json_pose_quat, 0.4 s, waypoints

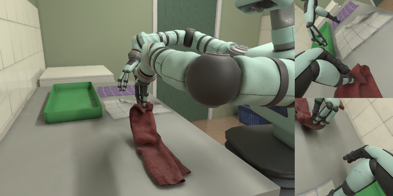R 564 -258 143, 0 0 -100, 64 77 0, 81, tips 12 -10 103, 18 86 105, 3 90 105. L 522 -100 118, 1 -3 -100, -42 91 -4, 0, tips 14 -31 106, 18 -44 106, 6 -43 106. Base. Camera 554 628 346, -7 -96 -28, -100 7 0
{"right": {"position": [0.564, -0.258, 0.143], "rotation": [0.001, 0.340, 0.940, 0.002], "gripper": 0.081, "thumb": [0.012, -0.010, 0.103], "index": [0.018, 0.086, 0.105], "middle": [0.003, 0.090, 0.105]}, "left": {"position": [0.522, -0.100, 0.118], "rotation": [0.003, -0.214, 0.977, -0.018], "gripper": 0.000, "thumb": [0.014, -0.031, 0.106], "index": [0.018, -0.044, 0.106], "middle": [0.006, -0.043, 0.106]}, "base": [0.000, 0.000, 0.000]}

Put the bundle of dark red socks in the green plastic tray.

{"right": {"index": [0.018, 0.089, 0.104]}, "left": {"position": [0.492, 0.046, 0.078], "rotation": [-0.001, -0.145, 0.989, -0.008], "thumb": [0.017, -0.066, 0.087], "index": [0.015, -0.022, 0.095], "middle": [0.004, -0.032, 0.100]}}
